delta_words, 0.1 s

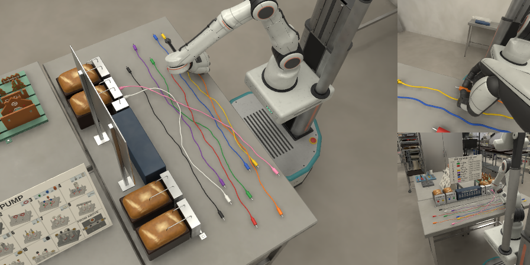R 24 1577 1301, -20 90 39, 89 0 45, 0, tips 25 53 153, 26 81 155, 9 61 92, -14 58 82, -30 58 75. Base. Camera 1583, 3 86 51, 100 -4 0

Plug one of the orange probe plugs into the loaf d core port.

R left 1 up 12 tipaway 0t500504499i500496499m500501497r499501497l500501498 B500500500
